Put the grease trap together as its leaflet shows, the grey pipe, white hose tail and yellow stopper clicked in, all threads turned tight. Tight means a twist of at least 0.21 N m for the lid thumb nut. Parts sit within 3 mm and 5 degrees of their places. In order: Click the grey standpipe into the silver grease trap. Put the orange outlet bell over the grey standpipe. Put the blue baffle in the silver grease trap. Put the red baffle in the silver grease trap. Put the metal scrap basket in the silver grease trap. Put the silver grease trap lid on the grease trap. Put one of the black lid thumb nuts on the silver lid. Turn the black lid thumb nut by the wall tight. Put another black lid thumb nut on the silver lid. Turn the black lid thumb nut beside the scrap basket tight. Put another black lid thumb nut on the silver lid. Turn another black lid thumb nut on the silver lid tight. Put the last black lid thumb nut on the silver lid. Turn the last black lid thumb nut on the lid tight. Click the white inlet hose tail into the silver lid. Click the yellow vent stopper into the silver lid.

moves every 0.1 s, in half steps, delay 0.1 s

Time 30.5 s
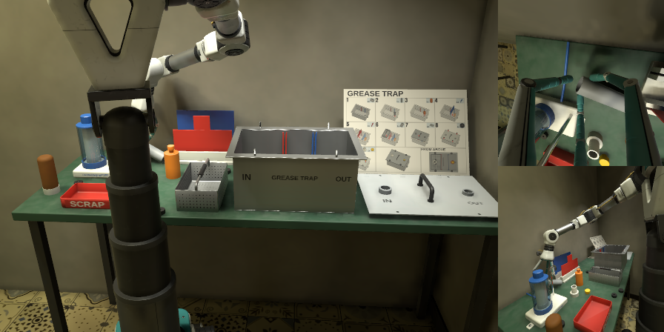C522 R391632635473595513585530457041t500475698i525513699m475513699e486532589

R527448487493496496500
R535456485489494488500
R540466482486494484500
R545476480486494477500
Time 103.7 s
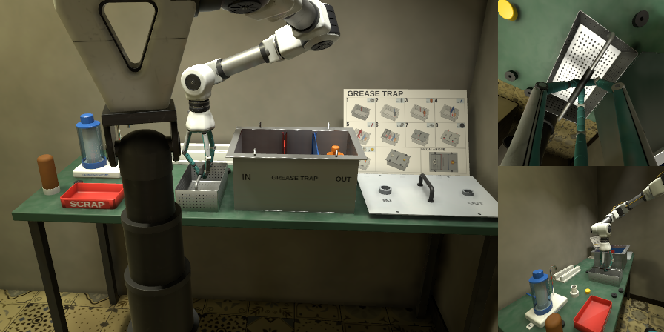C522 R462632555500600500600500493001t500492700i506504700m494504700e542523540

Rt500515494i485491492m515491492
Rt500519492i480488490m520488490
hold
Rt500517493
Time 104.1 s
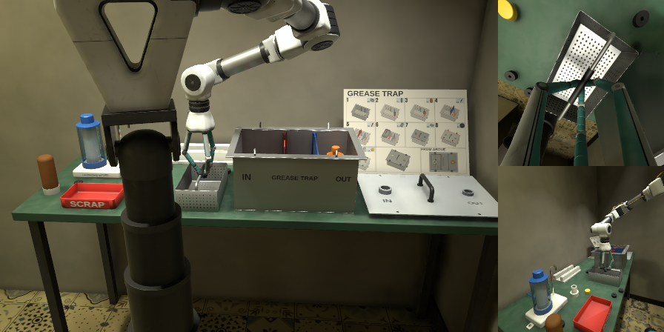C522 R462632555500600500600500493000t500495699i504503699m496503699e542523540

hold
hold
hold
hold
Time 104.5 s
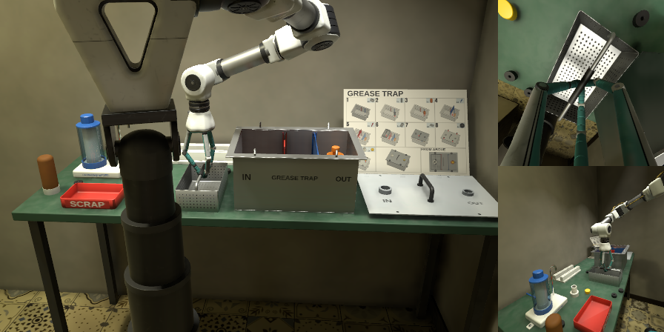C522 R462632555500600500600500493000t500495699i504503699m496503698e542523540

R499492498
hold
hold
hold
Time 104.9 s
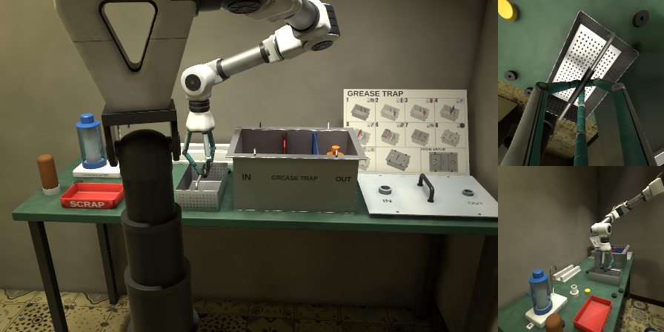C522 R462632555500600500600500493000t500495699i504503699m496503699e542523540

R499478498
R499464498
R499448498
R499436498e514468502
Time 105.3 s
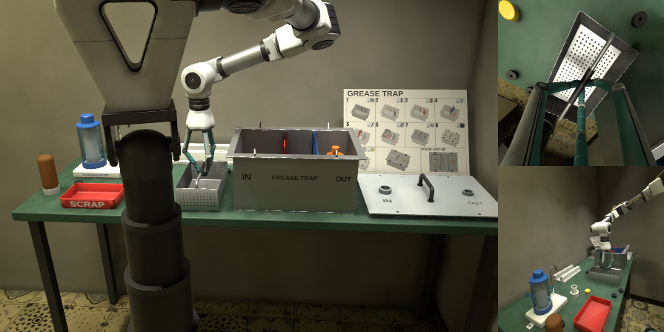C522 R462630555500600500600500493000t500495699i504503699m496503699e542522540

R499420498e516460502
R497406497e518456501
R497402495e519458499
R499402498e519456499
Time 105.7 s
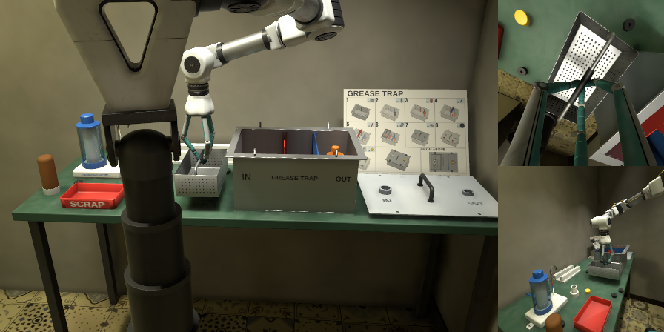C522 R462618555500600500600500493000t500495699i504503699m496503699e545516541

R499400498
R499396498
R499384498
R499374498
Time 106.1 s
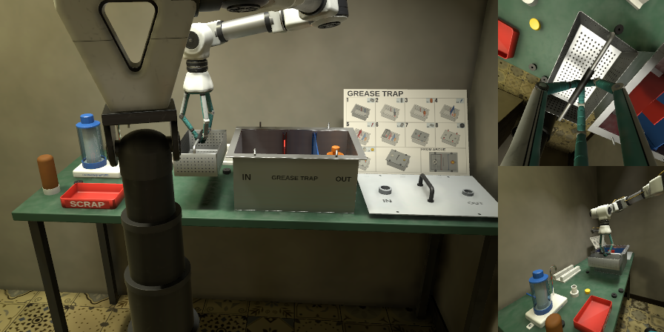C522 R462601555500600500600500493000t500495699i504503699m496504699e547509541

R503366497
R515370498
R550396500
R585428501e579464441
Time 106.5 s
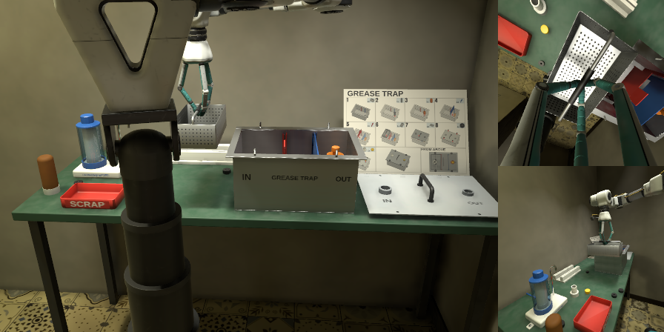C522 R464577555500600500600500493000t500495699i504503699m496503699e552498539

R615460504e596476419
R626480505
R629492506
R626498505
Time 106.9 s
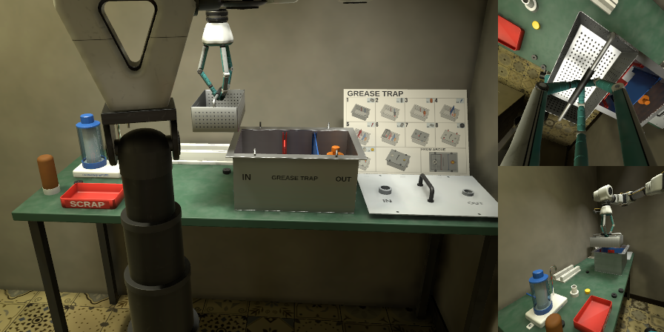C522 R480571556500600500600500493000t500495699i504503699m496503699e564495528

R613506503
R595516502
R566532500
R539542501
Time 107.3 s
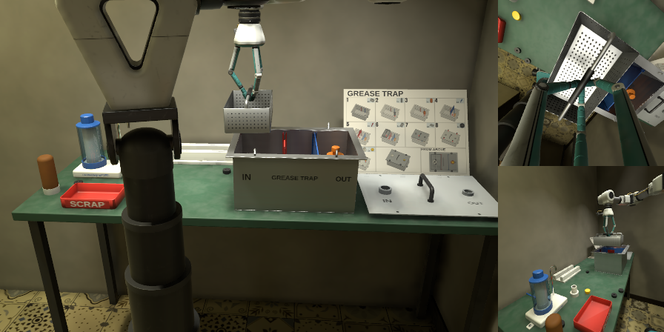C522 R501573556499600500600501493000t500495699i504503699m496504699e577495512

R517546499501500498500
R505540497
R501526496
hold
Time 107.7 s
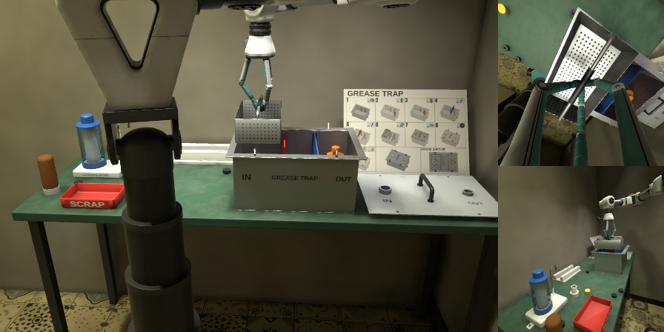C522 R506582557500600500600500493000t500495699i504503699m496504699e579497509

hold
hold
hold
hold
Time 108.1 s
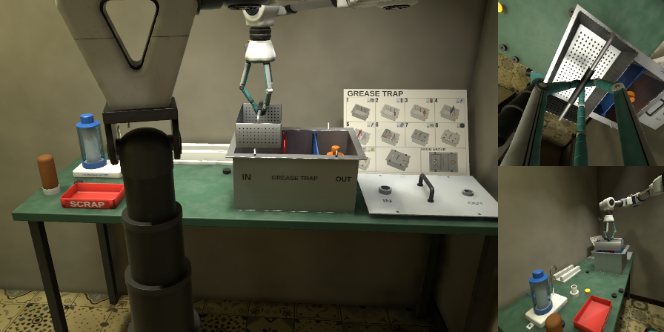C522 R506583557500600500600500493000t500495699i504503699m496504699e579497508

hold
R497496497
hold
hold
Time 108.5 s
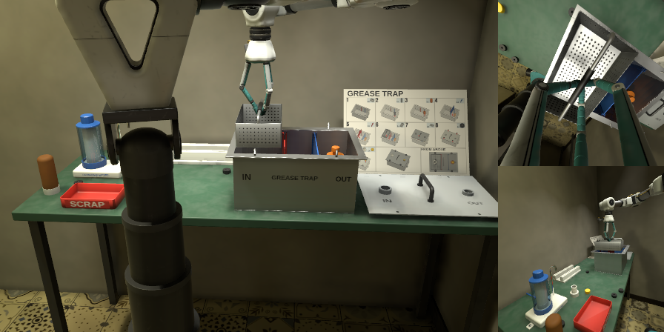C522 R506583557500600500600500493000t500495699i504503699m496504699e579497508

hold
R497500497501500502500
R497508497
R499514496
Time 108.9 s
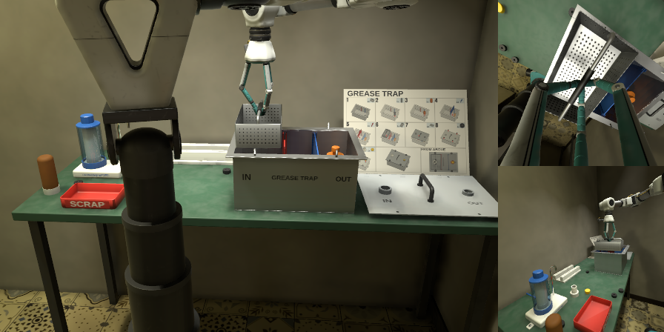C522 R506584557500600500600500493000t500495699i504503699m496504699e579497508

R499514498
R497512497
R497512497
R497512497
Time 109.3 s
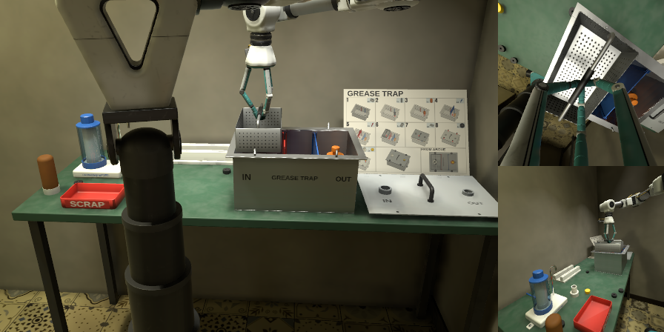C522 R506587557499600500600501493000t500495699i504503699m496504699e579498508

R499512498
hold
hold
hold
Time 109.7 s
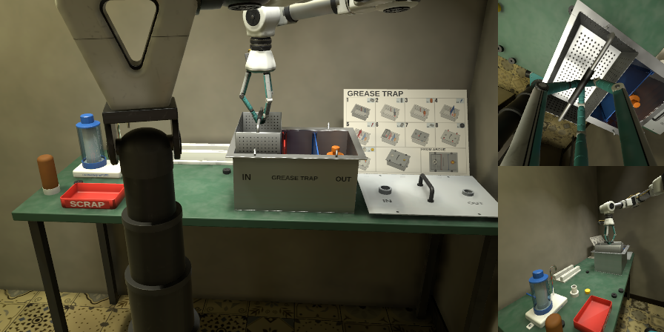C522 R506590557499600500600501493000t500495699i504503699m496504699e579499509

hold
R497508495
R497524495501500502500
R497544495
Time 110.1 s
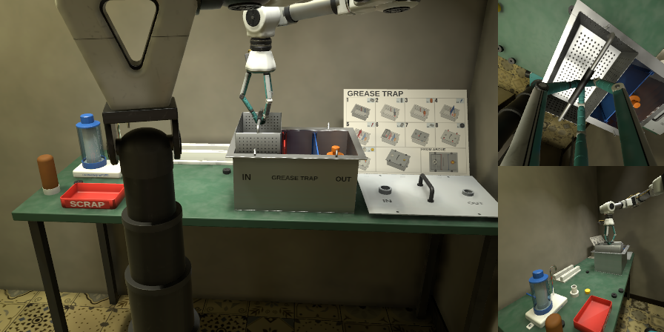C522 R506591557499600500600501493000t500495699i504503699m496504699e579499509

R499554498
R499562498
R499566498e490516512
R499558498e490512512
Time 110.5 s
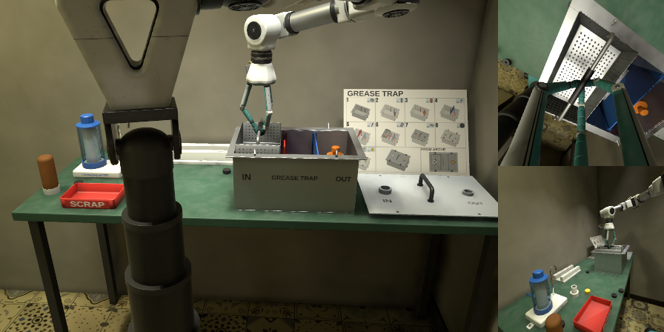C522 R506600556498600500600502493000t500495699i504503699m496504699e578501510

R499548498
R499532498
R497522495
R499510498
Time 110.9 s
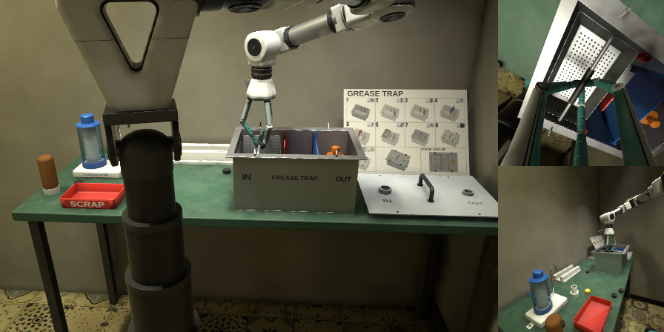C522 R506610557498600500600502493000t500495699i504503699m496504699e577504512

hold
R499496498
hold
hold
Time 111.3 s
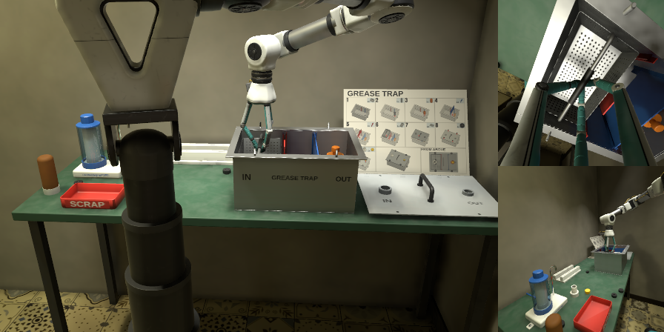C522 R506612557498600501600502493000t500495699i504503699m496504699e576504512

R497496497t500513494i484490492m515490492
Rt500500498i497497497m503497497
Rt500486500i511505500m489505500
R499496498t500482501i516509501m484509501
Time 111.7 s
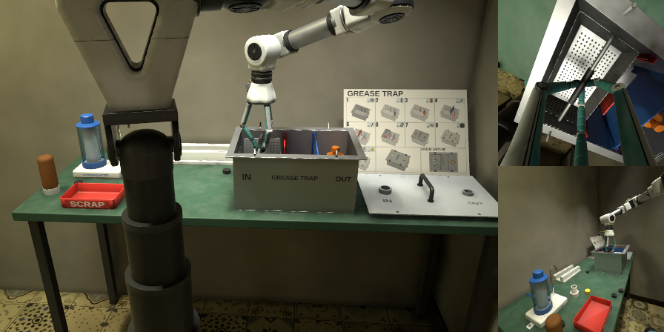C522 R506612557498600501600502493000t500494698i504503698m496503698e576504512

Rt500483501i515509502m485508502
Rt500493501i508504501
Rt500499500i502501500
hold
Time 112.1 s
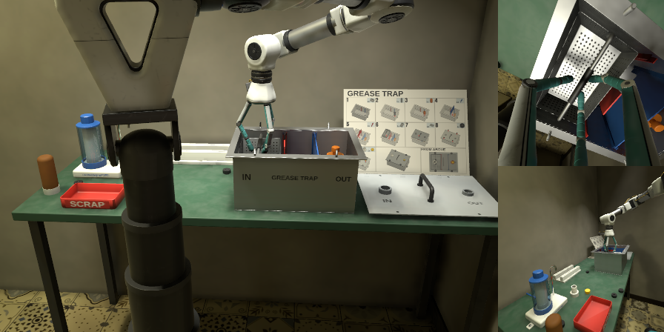C522 R506612557498600501600502493035t500475699i520512699m480512699e576504512

hold
R499478498
R499456498
R499424498500502500500
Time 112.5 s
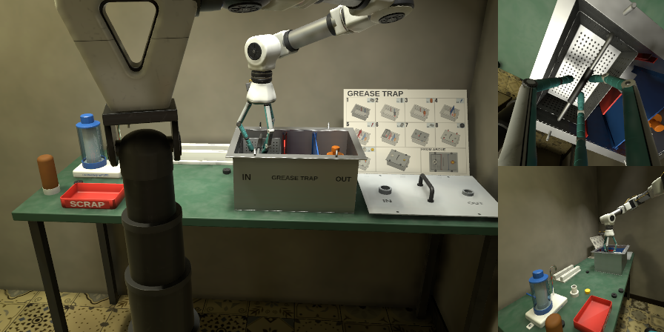C522 R506611556498600501600502493035t500476699i521512699m479512699e576504512

R505406495t500499500i501501500m499501500
R541414495
R583440493
R620470488i501500500
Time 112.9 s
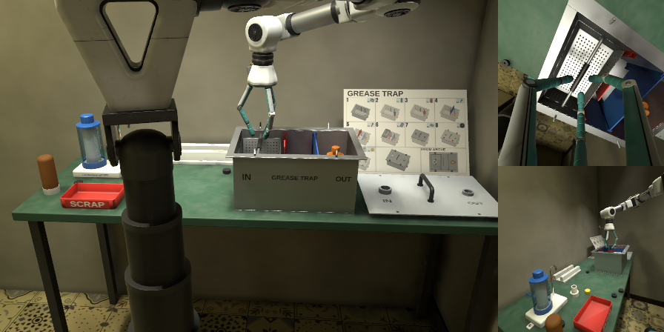C522 R508598556498600501600502492037t500475699i521513699m479512699e580500507

R634486488
R639494488499500498500
R638496490
R638498490
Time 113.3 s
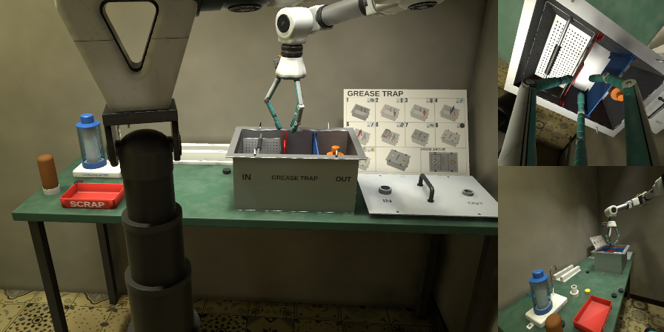C522 R530594555498600501600502492037t500475699i522513699m478513699e587496490

R638498490
R639498488
R639496488e513494433
R639496488e509500440
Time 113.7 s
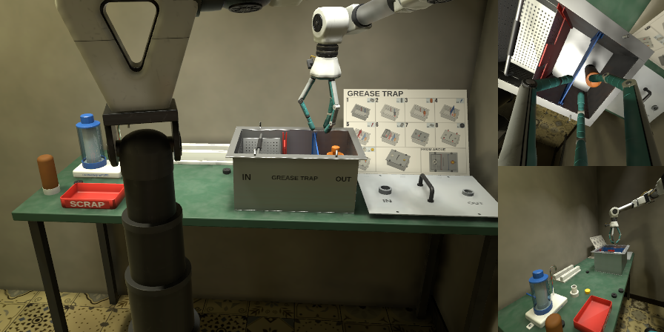C522 R554594553498600500600502492037t500475699i522513699m478513699e591492476

R638496490
R641498488501500498500
R638498490
R639498488
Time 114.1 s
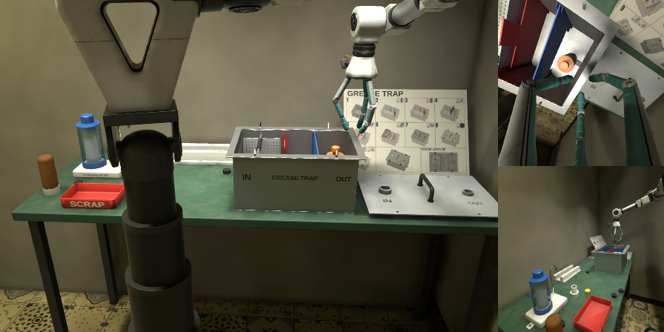C522 R581594551498600500600502492037t500475699i522513699m478513699e592491466

R638498490e501504496
R639500488e501510504
R636506489e499514516
R632526490501500496500
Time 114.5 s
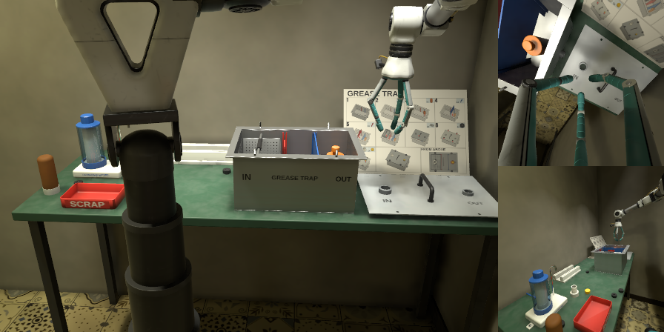C522 R603594549498600500600501492037t500475699i522513699m478513699e592491465

R621546491
R600570493
R577588493
R549600495
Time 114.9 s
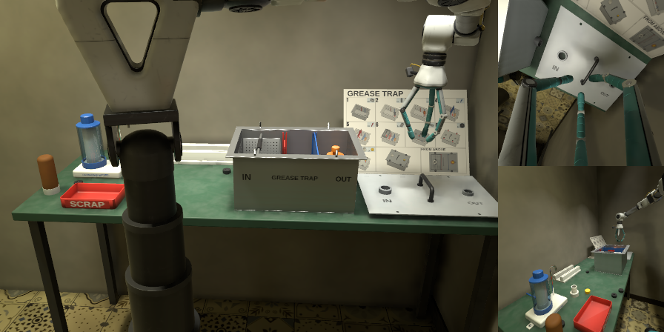C522 R624602547499600500600501492038t500475699i522513699m478513699e591494471

R530600496
R513584498
R505562497
R497534495
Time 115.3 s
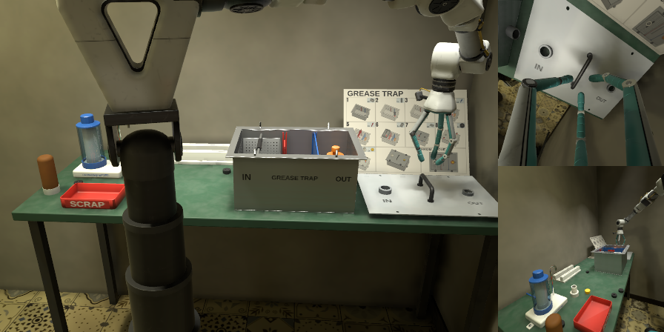C522 R632619547499600500600501492038t500475699i522513699m478513699e589498482

R495514495
hold
hold
hold
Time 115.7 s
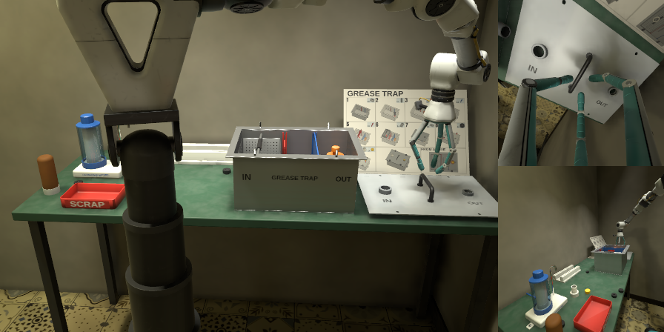C522 R633625547500600500600500492038t500475699i522513699m478513699e588500485

R492508498
R492522498
R492536498
R495542496
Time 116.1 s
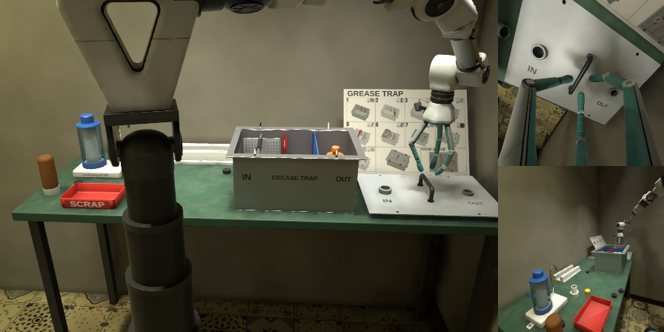C522 R632626547500600500600500492038t500475699i522513699m478513699e588500487

R495542496
R493540496
R495536496
R495530496
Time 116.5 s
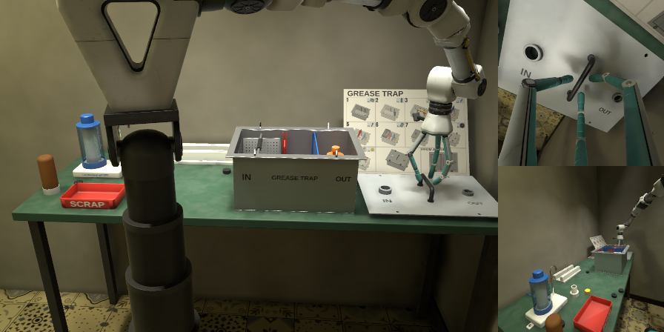C522 R632634547500600500600500492038t500475699i522513699m478513699e586504492

R497518497
hold
hold
Rt500502500i498499500m502499500
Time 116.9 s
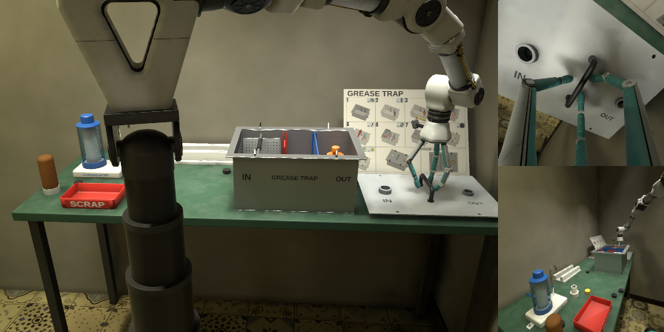C522 R632639547500600500600500492038t500475699i522513699m478513699e585507494

Rt500505500i496498500m504497500
hold
Rt500504500i496498500m504497500
Rt500504500i496498500m504498500
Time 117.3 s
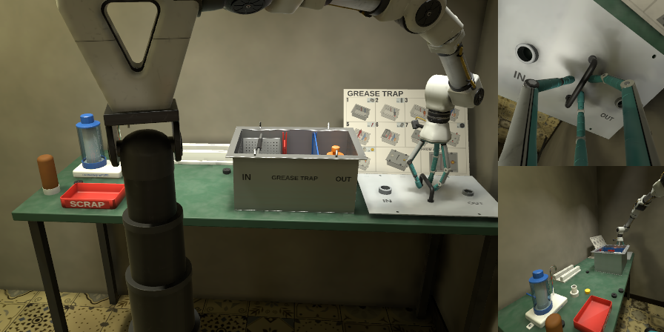C522 R632639547500600500600500492029t500479699i519511699m482510699e585507494

Rt500504500i496498500m504498500
Rt500504500i496498500m504498500
Rt500504500i496498500m504498500
Rt500504500i496498500m504498500
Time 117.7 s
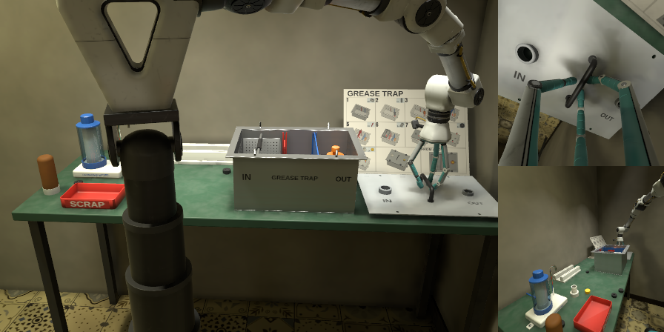C522 R632639547500600500600500492019t500484699i514508699m486508699e585507494

Rt500504500i496498500m504498500
Rt500504500i496498500m504498500
Rt500504500i496498500m504498500
Rt500504500i496497500m504498500
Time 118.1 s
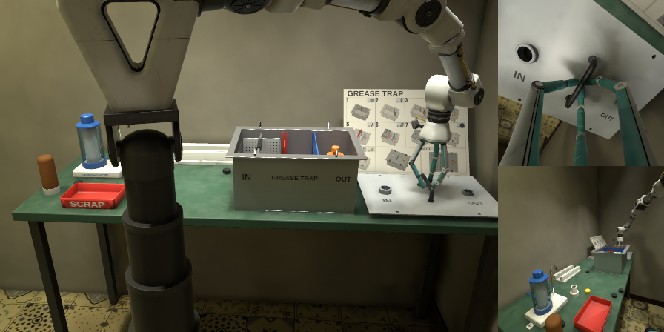C522 R632639547500600500600500492006t500490699i508505699m492505699e585507494

Rt500504500i496497500m504497500
Rt500504500i496497500m504497500
Rt500501499i498499499m502499499
Rt500504498i495497497m506497497
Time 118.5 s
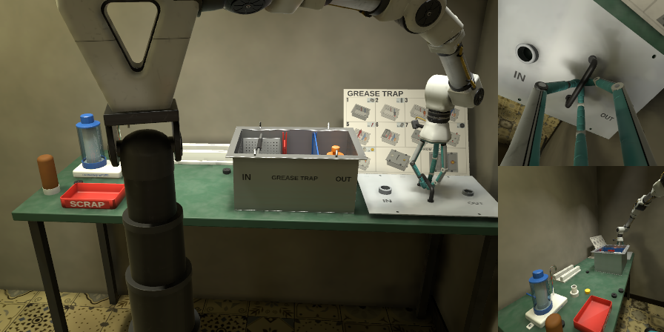C522 R632639547500600500600500492000t500493700i506503700m495503700e585507494

hold
Rt500510497i488493495m512493495
Rt500522490i473485486m527485485
Rt500533483i460477475m540477474
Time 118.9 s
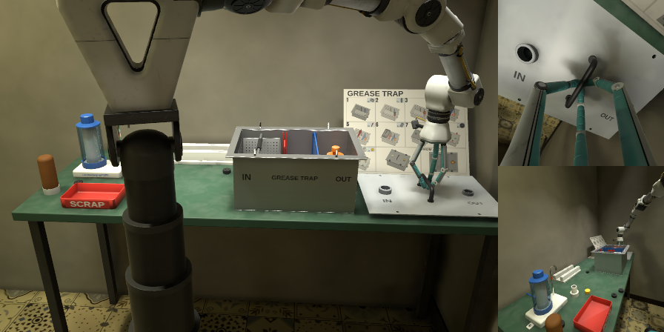C522 R632639547500600500600500492000t500494699i505503699m496502699e585507494

Rm540477474
hold
hold
R497476495
